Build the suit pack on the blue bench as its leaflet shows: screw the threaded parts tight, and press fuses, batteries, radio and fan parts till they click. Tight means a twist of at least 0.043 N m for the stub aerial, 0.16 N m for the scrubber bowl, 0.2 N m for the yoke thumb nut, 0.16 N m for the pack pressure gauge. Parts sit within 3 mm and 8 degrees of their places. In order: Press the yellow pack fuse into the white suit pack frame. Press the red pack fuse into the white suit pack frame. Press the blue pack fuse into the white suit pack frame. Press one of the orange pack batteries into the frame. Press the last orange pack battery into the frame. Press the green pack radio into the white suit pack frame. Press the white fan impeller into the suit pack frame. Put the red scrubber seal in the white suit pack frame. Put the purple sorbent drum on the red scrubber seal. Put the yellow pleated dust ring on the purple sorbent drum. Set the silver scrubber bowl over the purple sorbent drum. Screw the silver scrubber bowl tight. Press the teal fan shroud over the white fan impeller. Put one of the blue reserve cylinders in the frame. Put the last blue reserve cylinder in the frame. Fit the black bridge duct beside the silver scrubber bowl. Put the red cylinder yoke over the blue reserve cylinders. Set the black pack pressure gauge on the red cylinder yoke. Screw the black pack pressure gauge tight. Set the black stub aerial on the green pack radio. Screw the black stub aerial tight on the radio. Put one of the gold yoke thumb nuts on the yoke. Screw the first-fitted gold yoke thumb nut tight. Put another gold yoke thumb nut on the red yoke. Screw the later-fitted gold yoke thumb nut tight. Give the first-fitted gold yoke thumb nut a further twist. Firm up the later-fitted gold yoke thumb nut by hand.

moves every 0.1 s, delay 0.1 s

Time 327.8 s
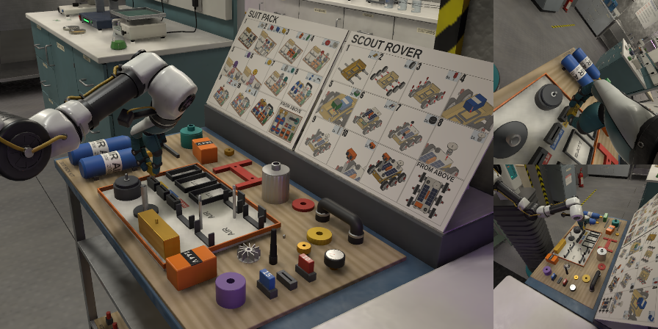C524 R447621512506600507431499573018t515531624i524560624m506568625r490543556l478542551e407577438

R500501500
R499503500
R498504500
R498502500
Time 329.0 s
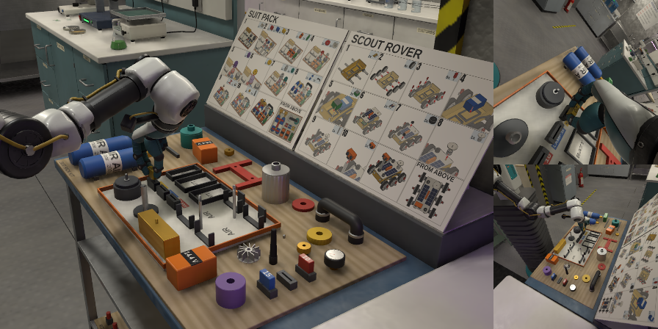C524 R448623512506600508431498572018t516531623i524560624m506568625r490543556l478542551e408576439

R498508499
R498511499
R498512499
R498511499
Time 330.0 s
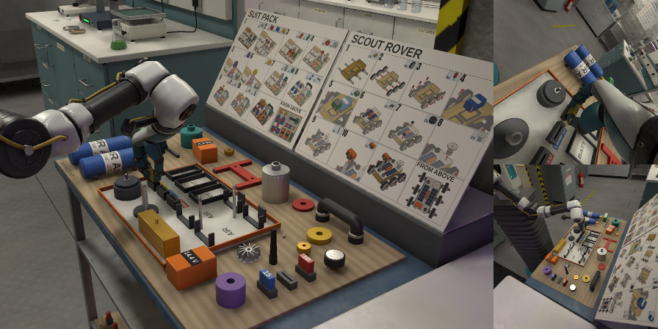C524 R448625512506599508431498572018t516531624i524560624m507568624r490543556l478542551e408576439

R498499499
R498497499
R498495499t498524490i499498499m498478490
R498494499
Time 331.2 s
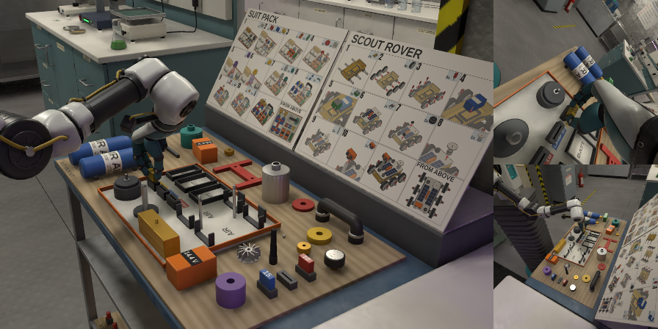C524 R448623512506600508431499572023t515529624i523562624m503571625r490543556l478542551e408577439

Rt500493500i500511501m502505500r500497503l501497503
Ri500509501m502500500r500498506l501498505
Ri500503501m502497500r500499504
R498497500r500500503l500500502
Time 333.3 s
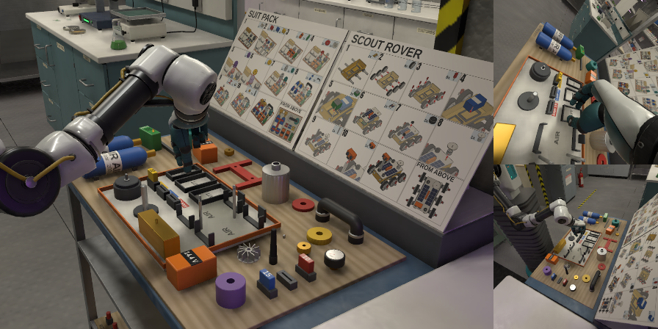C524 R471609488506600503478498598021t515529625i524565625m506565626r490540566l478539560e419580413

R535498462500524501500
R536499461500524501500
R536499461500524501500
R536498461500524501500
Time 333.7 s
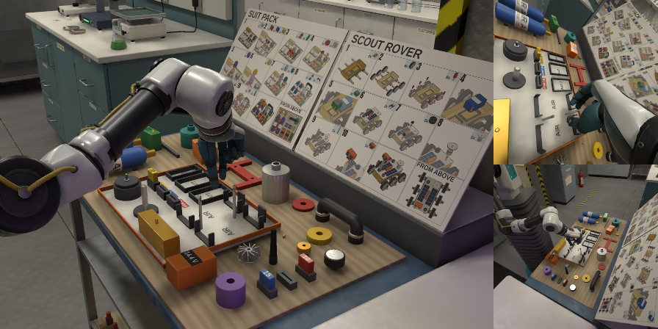C524 R487609472504600501514499599021t515529625i524565625m506565626r490540566l479539560e425577396

R536498461500524501500
R536498462500524501500
R536498461500525500500
R536499461500524500500
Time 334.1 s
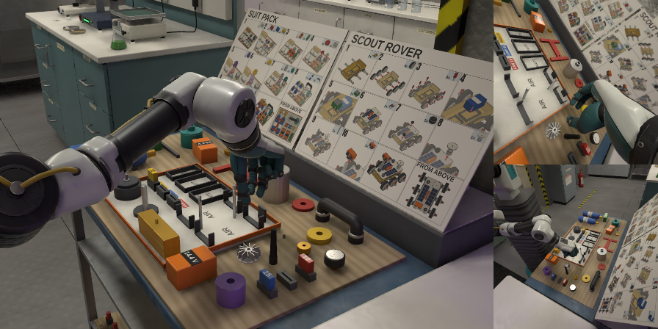C524 R503609455502600500548499588021t515529625i524565625m506565626r490540566l479539560e430572384

R536500462500524501500
R532505466500522501500
R526512472500520500500
R516521483500514500500
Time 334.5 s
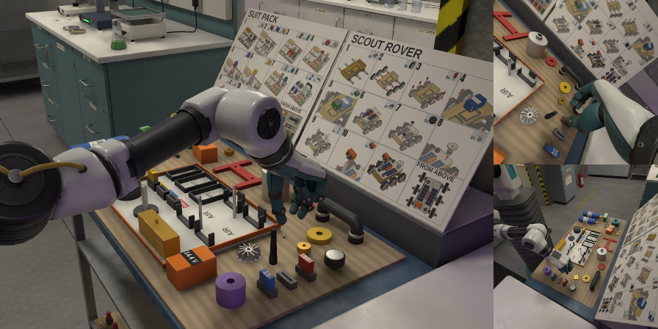C524 R519610439500600500575500566021t515529625i524565625m506565626r490540566l479539560e433567380

R506525493500508500500
R500518499
R498507500
R498501500
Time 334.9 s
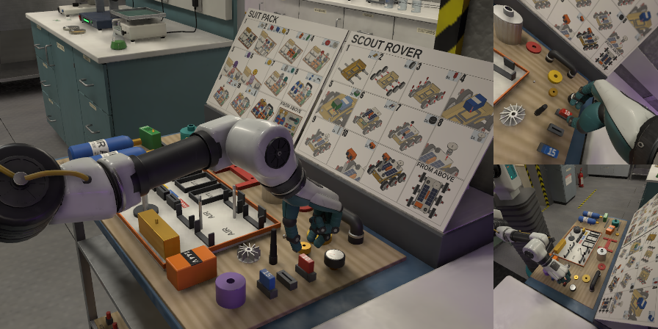C524 R524619434499600500584501554021t515529625i524565625m506565626r490540566l479539560e432569384

R498500500
hold
hold
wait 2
R499508501
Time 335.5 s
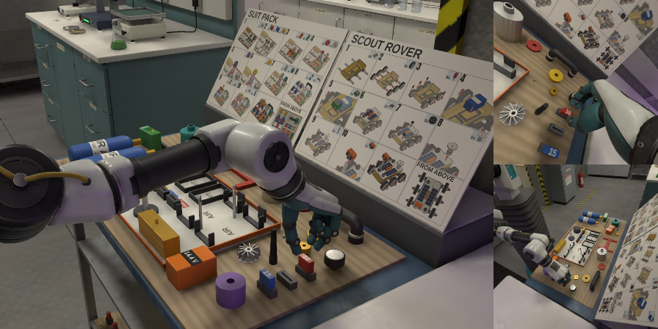C524 R524620434500600500584500554021t515529625i524565625m506565626r490540566l479539560e432570384

R500517502500501499500
R500517501
R499511500
R499505500
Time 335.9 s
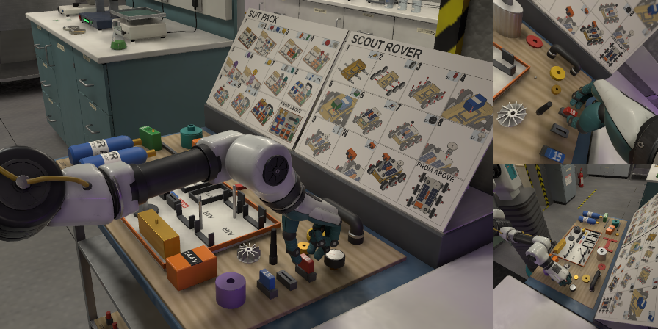C524 R524626435500600500584500554021t515529625i524565625m506565626r490540566l479539560e431571387

R499501500500500500500
hold
hold
Rt500506500i500496500m500495500
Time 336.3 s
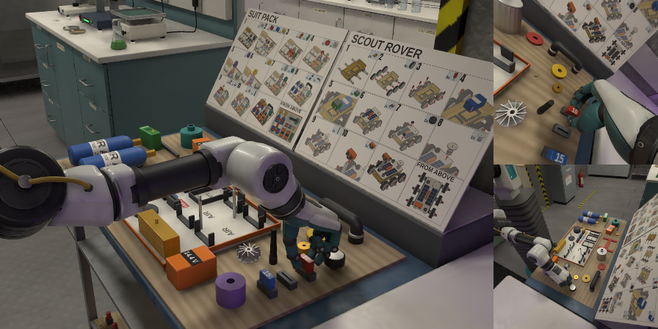C524 R524628435500600500584500554021t515529625i524565625m506565626r490540566l479539560e431572388

hold
Rt500506500i500495500m500494500
Rt500506500i500495500m500494500
Rt500506500i500495500m500494500
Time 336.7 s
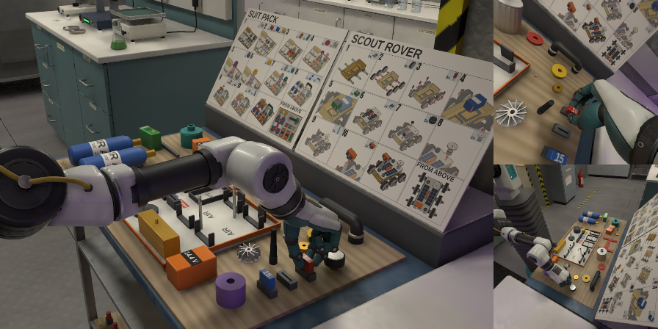C524 R524628435500600500584500554011t515534625i524561625m506560626r490540566l479539560e431572388

Rt500501499i500497500m500500499
R498498500t501512495i499496498m500495496r500500499l500500499
Rt502523490i498491496m500490494r500500497l500500497
Rt503530486i498487494m499486493
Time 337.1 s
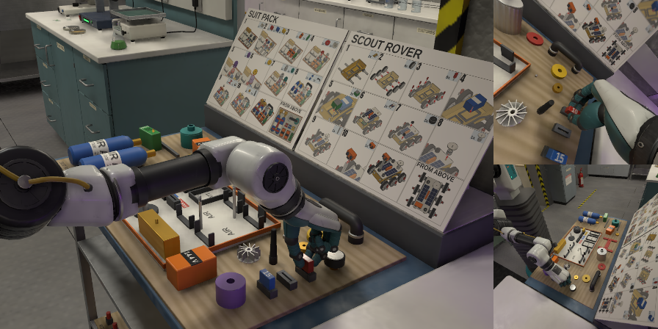C524 R524628435500600500584500554008t515536624i524559625m506558625r490540565l479539559e431572388

R499494500t503528488r500500497l501500497
R499490500m499486493r500500497l501501497
R498481500i497487495
R498473500r500500497l500500498
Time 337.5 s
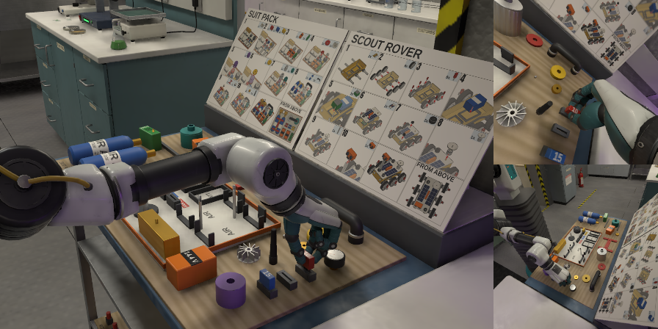C524 R524624435500600500584500553006t515537624i524558625m506558625r491540561l479540555e431571387

R499467500l500500498
R499468500r500501497l500500498
R498479500
R498491500
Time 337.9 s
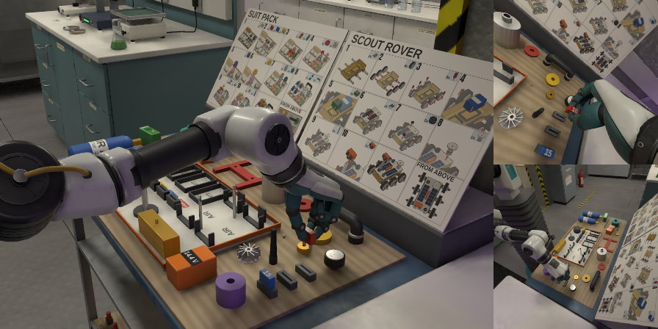C524 R524613435501600500584500553006t515537624i524558625m506558625r491541558l479540553e433568383

Rm499486494r499501499l500501499
hold
hold
Rm499486493r500501499l500501499
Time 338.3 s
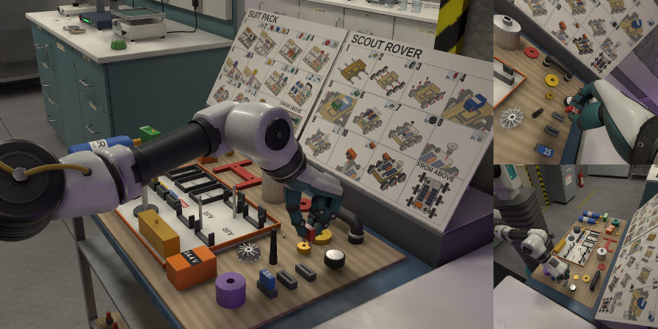C524 R524612435500600500584500554006t515537624i524558625m506558625r490542557l479541552e433567382

B497503500
B490511500
B482521500
B477527500
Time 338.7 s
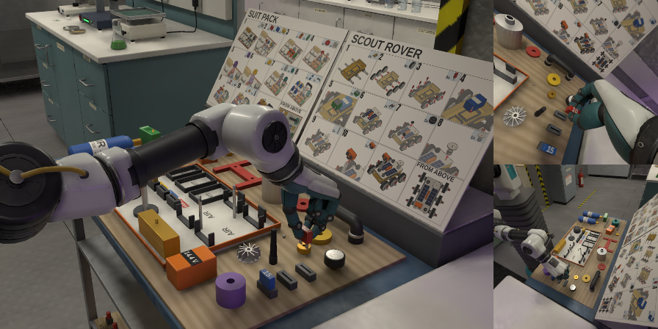C524 R521614435499600500584501554006t515537624i524559625m506558625r490542556l478542551e431567382

B477526500
B484518500
B493508500
hold
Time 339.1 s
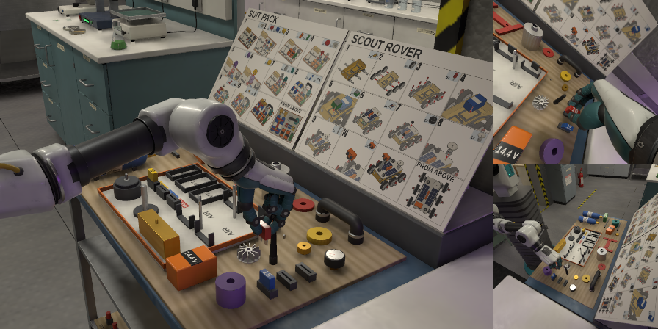C524 R505610433501600500584499554006t515537624i524559625m506558625r490542556l478542551e417568381

hold
hold
hold
R493494500
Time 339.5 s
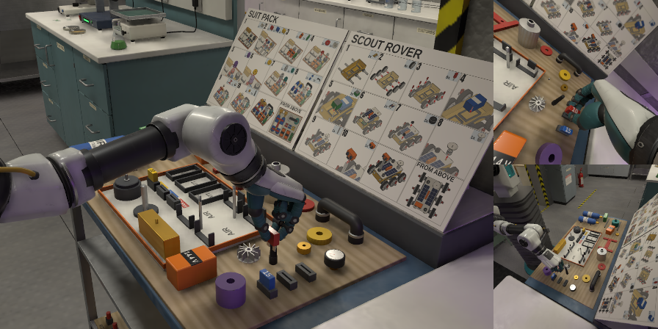C524 R509613433500600500584500553006t515537624i524559625m506558625r490542556l478542551e417567381

hold
hold
hold
hold
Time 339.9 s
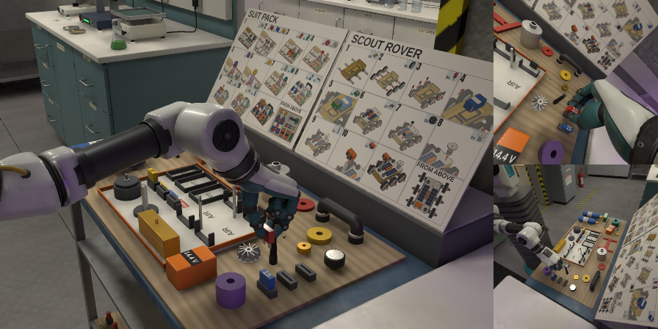C524 R508612433500600500584500554006t515537624i524559625m506558625r490542556l478542551e417567381

R491484510
R482471521
R474476531
R468490537501499500500
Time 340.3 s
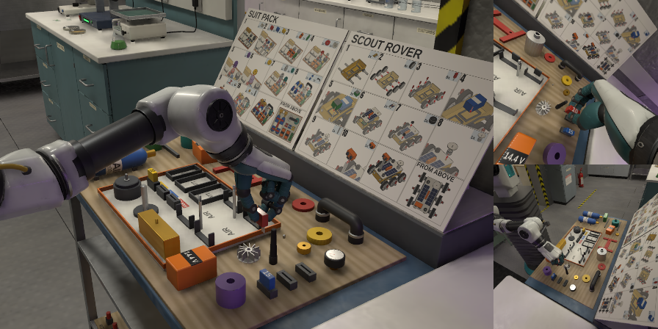C524 R502605441501600500584500554006t515537624i524559625m506558625r490542556l478542551e416569382

R466498541
R468499541
R468499541501500501500
R468499540
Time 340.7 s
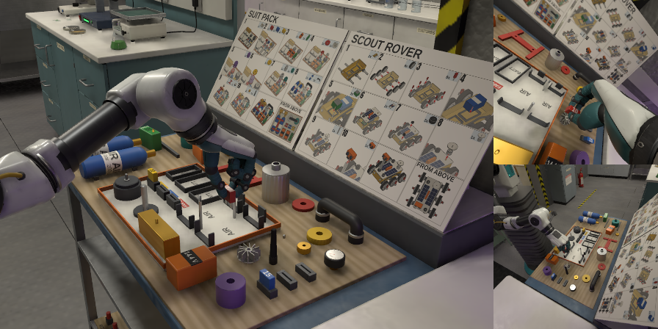C524 R490605456500600501584499554006t515537624i524559625m506558625r490542556l478542551e411576390

R467498540
R467498540501499500500
R467498540
R467499540
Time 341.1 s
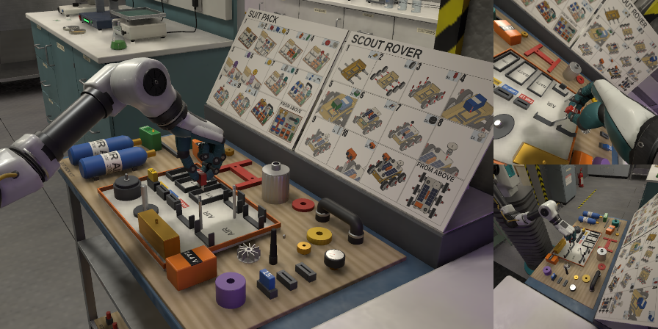C524 R476605473500600503584499555006t515537624i524559625m506558625r490542556l478542551e401583406

R469501539
R471505536501499500500
R478514526
R486522515t503527488i497486494r500501500
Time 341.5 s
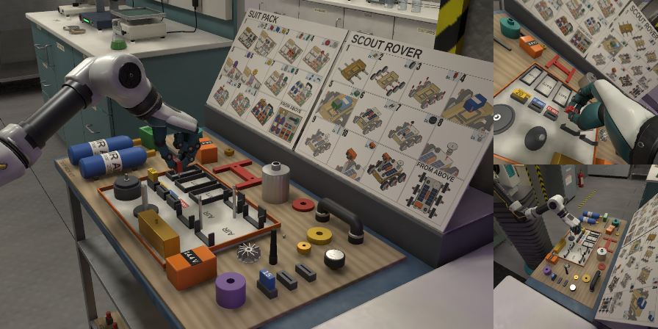C524 R464607489500600503583498555006t515537624i524559625m506558625r490542556l478542551e389585422

R493526506
R497525502
R499516500
R499507500
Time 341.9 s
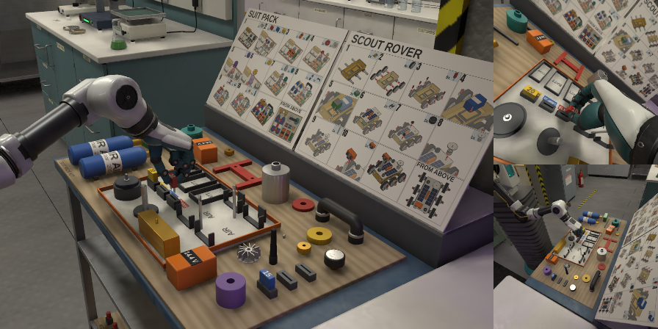C524 R461618492499600503583499555006t515537624i523559625m505558625r490543556l478542551e384587424

hold
R498499499
hold
hold
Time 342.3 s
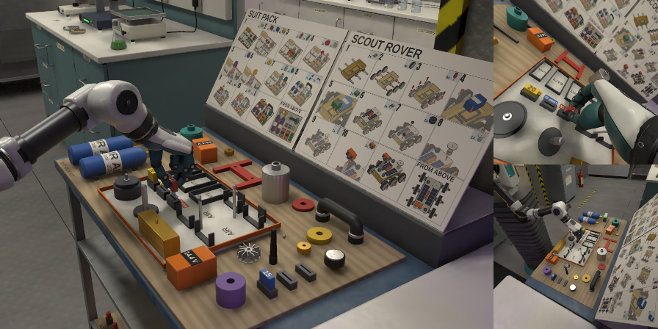C524 R461619492500600504583498555006t515537624i523559625m505558625r490543556l478542551e384587423

R499498500
hold
R499498500500500499500
R498500500501499497500
R496501500502498494500
R497502500t502526488
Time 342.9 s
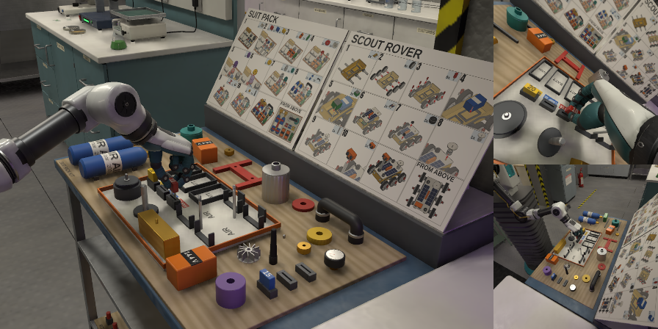C524 R461620492504600505582494557006t515537624i523559625m505558625r490543556l478542551e382588422

R498502500
R499504500
R499506500
R499505500
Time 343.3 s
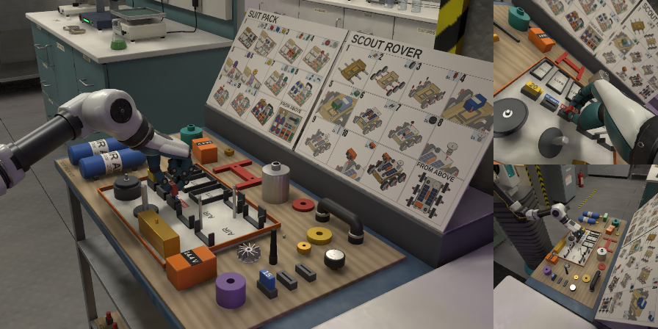C524 R461622492505600505582493557006t515537624i523558625m505558625r490543556l478542551e381589422

hold
R499502500500500500500
hold
hold
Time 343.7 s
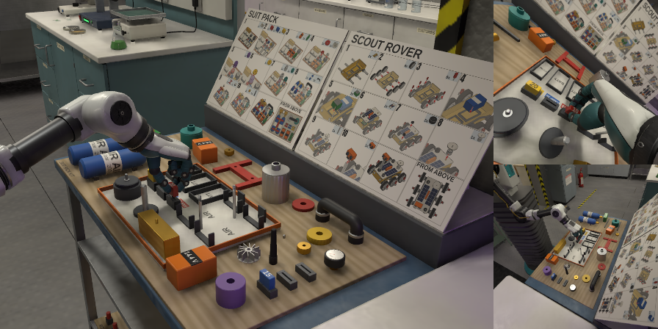C524 R461622492505600506582492557006t515537624i523558625m505558625r490543556l478542551e381589421

R499505500
R499509500
R499511500
R498513499
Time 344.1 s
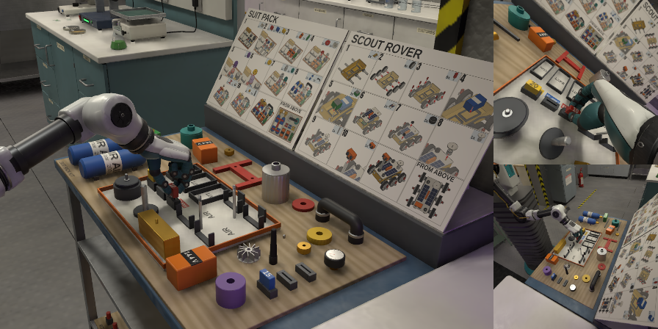C524 R461623492506600506582492557006t515537624i523558625m505558625r490543556l478542551e381589421

hold
R499511500
hold
hold
R499504500
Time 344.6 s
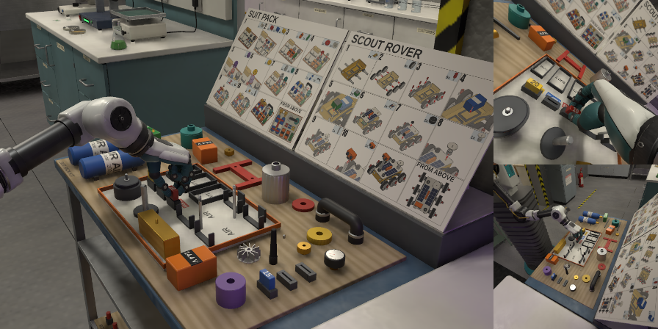C524 R461625492506600506582491557006t515537624i523558625m505557625r490543556l478542551e381589421

R499500500
R499497500
R499495500
R498495500
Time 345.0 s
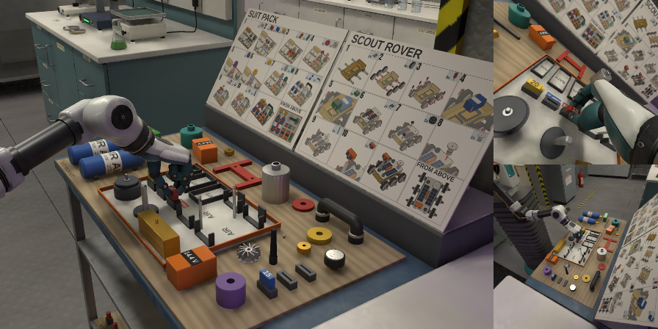C524 R461624492505600505582493557006t515537624i523558625m505558625r490543556l478542551e381589421

hold
R499495500
hold
Rt502520493i499489496m500490495
Rt500507498i500496499m500496499
Rt500499500i500501500m500501500
Rt500497500i499503500m500503500
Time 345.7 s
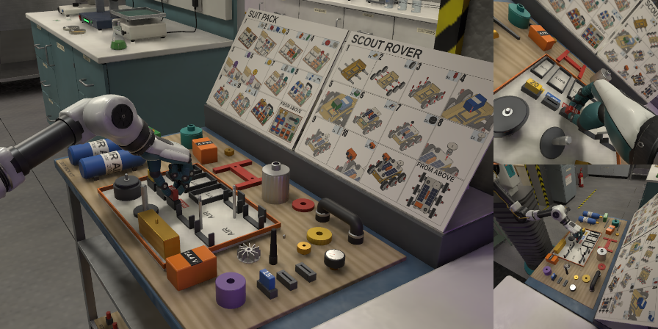C524 R461624492505600505582493557008t515536624i524559625m506558626r490543556l478542551e381589421

Rt500496499i500505499m500505499
Ri500504500
Rt500497500i500501500m500503500r500500501l500500501
Ri500500501m500502500r500497503l500498504
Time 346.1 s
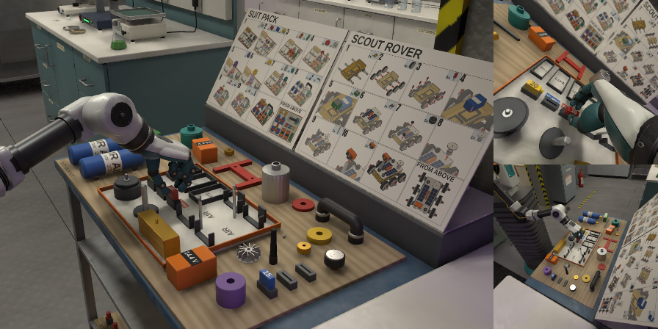C524 R461623492505600506582492557017t515532624i523563625m506563625r490543556l478542551e381589421

Ri500500501r500497504l500499503
R498495499i501501500r500500505l501498505
R498491499r500500504l500500503
R498485500m501500500l500500503
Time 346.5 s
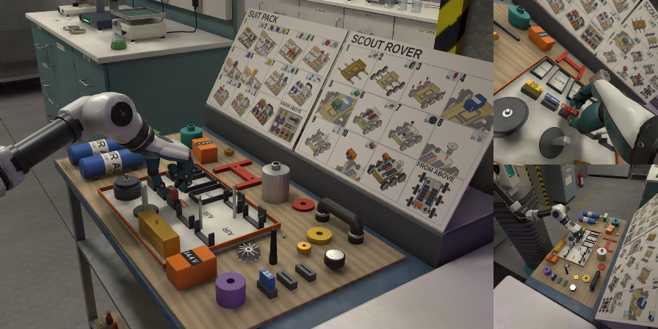C524 R461622492505600506582493557019t514530624i524563625m506564625r490541562l478540556e381589421

R499481500r500500502l500500502
R499486500r500500502
hold
Rr500500502l501500501
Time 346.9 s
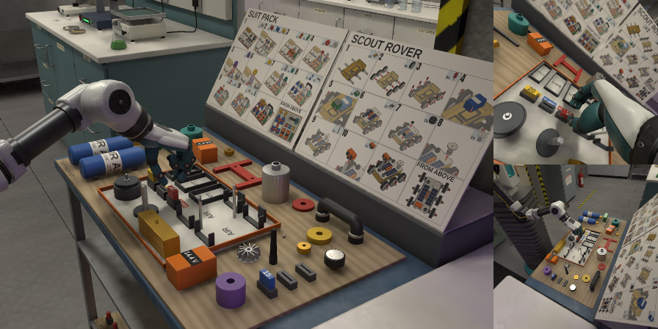C524 R461617492505600506582492557019t514530624i524564625m507564625r490541564l478540558e382588422

hold
R500495498t501498500i500502500m500501500r500499501
R505482490l500499501
R512470480t500499500
R520477469499501501500
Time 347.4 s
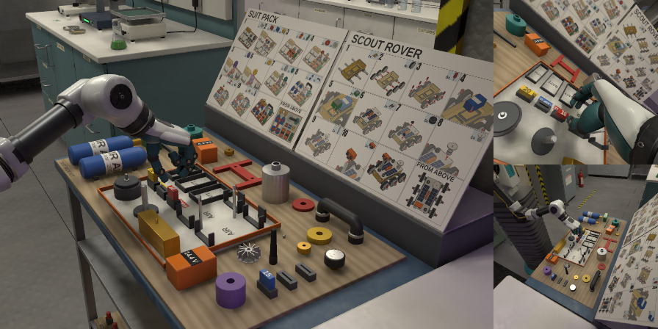C524 R464611488505600506582492557022t515528624i524566625m507565625r490540566l479539560e386588419

R525490460
R528497456499501501500
R528497456499500501500
R528498457499500501500
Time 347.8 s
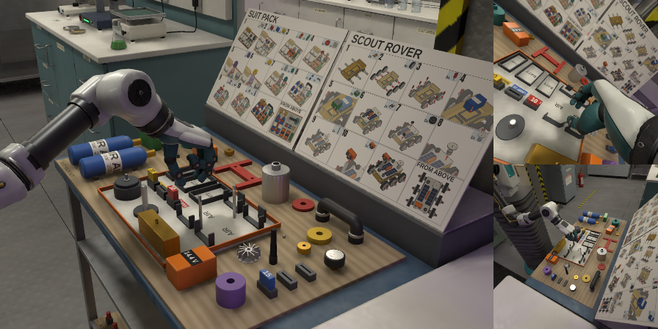C524 R475609472504600504583495556022t515528624i524566625m507565625r490540566l479539560e395586407

R527498457499501501500
R528498456
R528498456499501501500
R528498456
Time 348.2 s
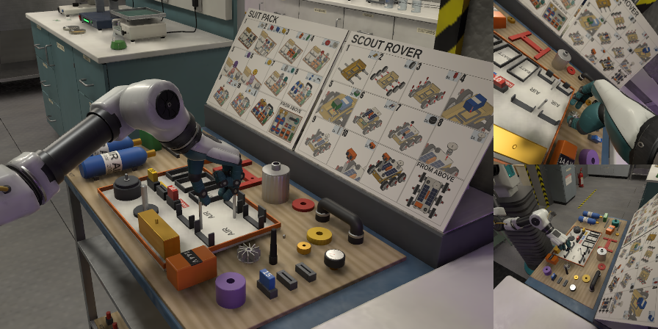C524 R487609454502600503583497555022t515528624i524566625m507565625r490540566l479539560e406579388

R528498456499501500500
R528498457499501501500
R527499458
R524505462499501500500
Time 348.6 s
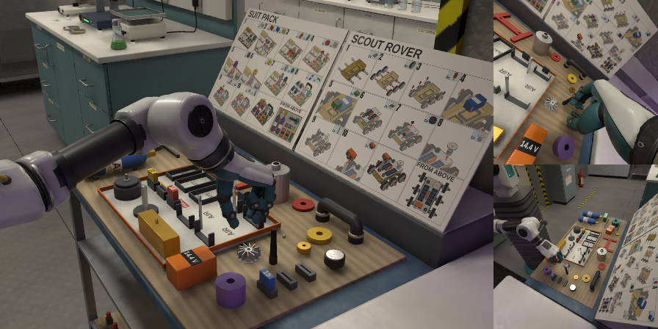C524 R501609433501600501584499554022t515528624i524566625m507565625r490540566l479539560e415566371

R520514468
R512521481499500500500
R505523492
R500517499
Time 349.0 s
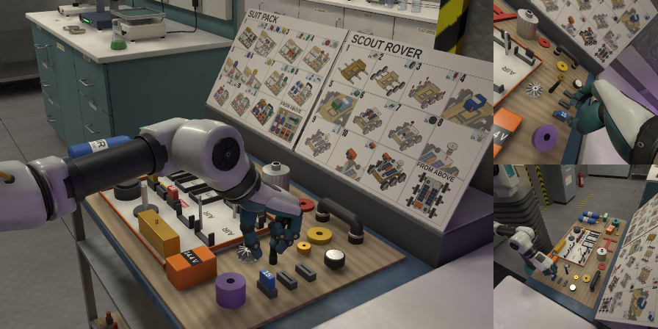C524 R507616423500600500584500554022t515528624i524566625m507565625r490540566l479539560e417564370

R499507501
R498501500
hold
hold
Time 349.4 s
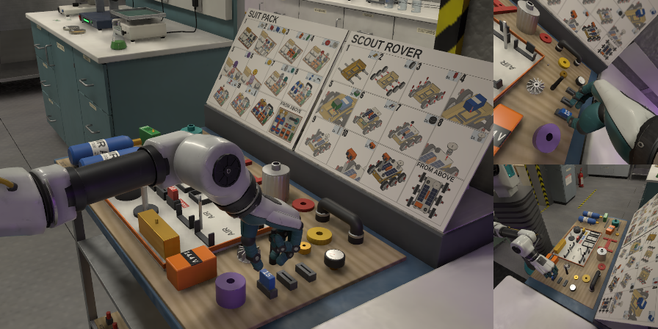C524 R508620423500600500584500554022t515528624i524566625m507565625r490540566l479539560e416566373

hold
R498508502500501500500
R497517503
R497518502
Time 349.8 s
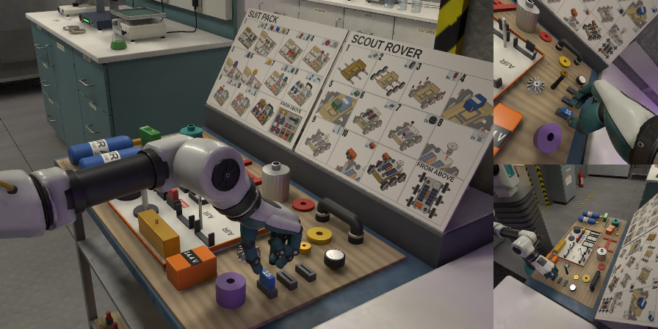C524 R507624424500600500585500553022t515528624i524566625m507565625r490540566l479539560e415568375

R498512500500500500500
R499505500
R499500500
hold
